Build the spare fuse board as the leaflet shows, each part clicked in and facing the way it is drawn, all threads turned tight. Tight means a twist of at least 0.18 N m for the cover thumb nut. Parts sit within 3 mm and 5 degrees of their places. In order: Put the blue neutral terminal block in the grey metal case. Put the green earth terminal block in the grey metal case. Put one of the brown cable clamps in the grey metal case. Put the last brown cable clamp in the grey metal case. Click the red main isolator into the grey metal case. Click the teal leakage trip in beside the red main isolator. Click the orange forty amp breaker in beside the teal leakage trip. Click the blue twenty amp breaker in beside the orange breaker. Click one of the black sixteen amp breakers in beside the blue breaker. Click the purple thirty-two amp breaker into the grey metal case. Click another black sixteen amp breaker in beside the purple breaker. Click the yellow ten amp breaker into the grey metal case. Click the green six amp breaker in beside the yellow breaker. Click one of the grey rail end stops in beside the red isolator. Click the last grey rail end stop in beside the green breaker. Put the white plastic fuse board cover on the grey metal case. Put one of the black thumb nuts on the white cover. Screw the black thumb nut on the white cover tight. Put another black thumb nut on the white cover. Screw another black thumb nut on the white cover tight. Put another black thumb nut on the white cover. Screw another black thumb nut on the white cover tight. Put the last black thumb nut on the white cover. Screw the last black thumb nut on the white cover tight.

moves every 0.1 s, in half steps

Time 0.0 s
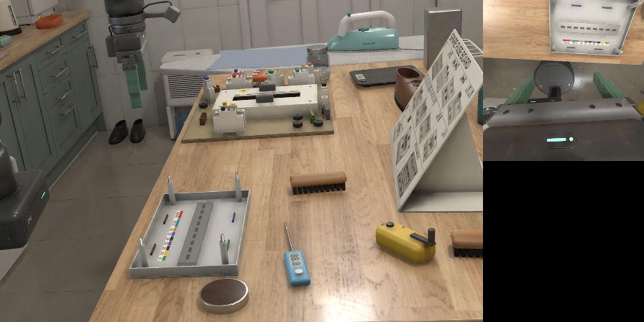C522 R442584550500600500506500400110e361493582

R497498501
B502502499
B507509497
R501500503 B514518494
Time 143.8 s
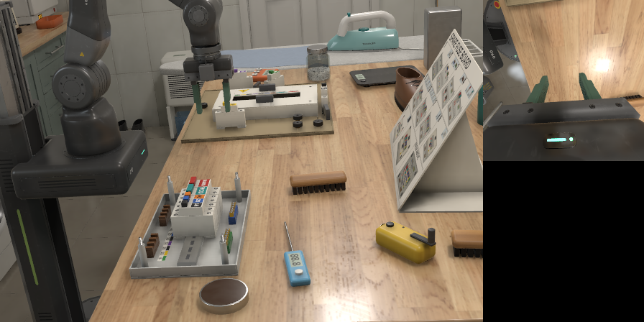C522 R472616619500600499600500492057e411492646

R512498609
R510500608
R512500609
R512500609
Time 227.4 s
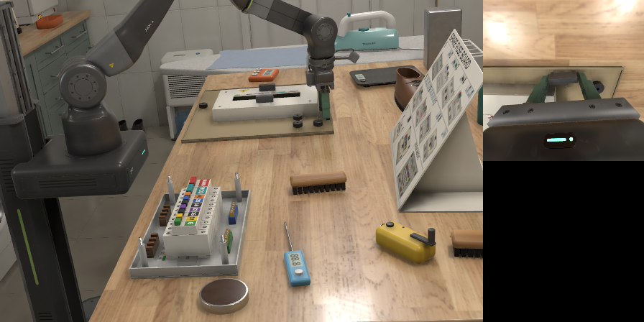C522 R543644675500600500501500400050e468530672

R498498499500500500460
R498498499500500500490
R498498499500500500490
R498498499500500500490
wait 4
R498482499
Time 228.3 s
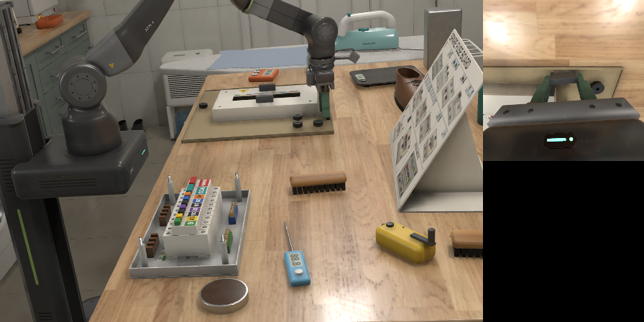C522 R543643675500600500501500400046e468530672

R498462499
R498432499
R496412495
R487412480500494500500
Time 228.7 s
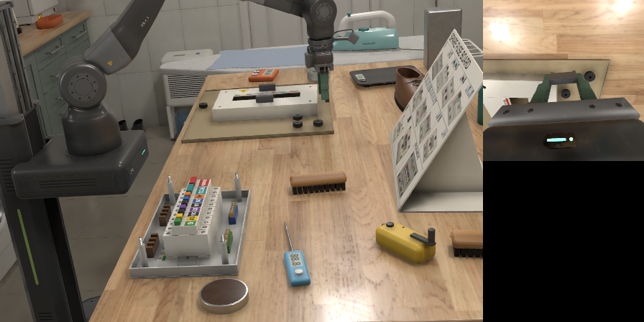C522 R543628675500600500502500400046e463524670

R479426458502490501500
R467446432502484501500
R457462411500480500500
R451474401500478500500
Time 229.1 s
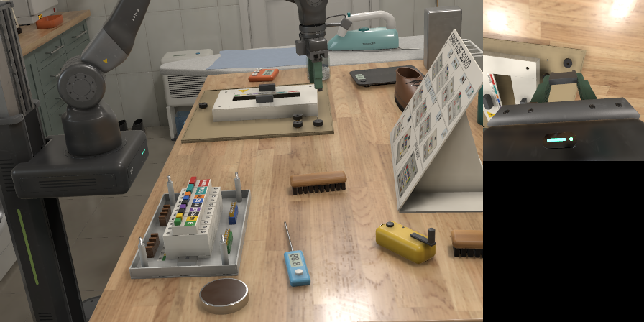C522 R536618659500600500515500401046e455515663

R451482398500476500500
R451490398499476502500
R451492398497476501500
R451494398498476499500
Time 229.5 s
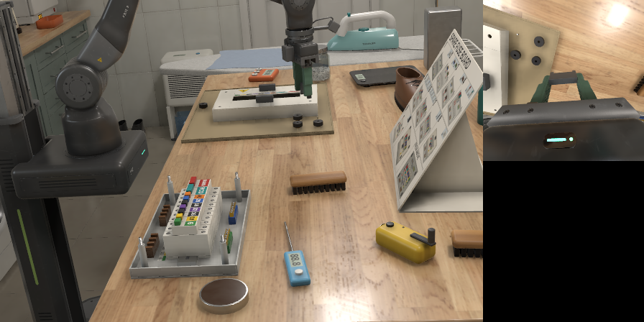C522 R526616637500600500532500405046e449509652

R451496398500476500500
R451496398500476500500
R451498398497476501500
R450498400497476501500
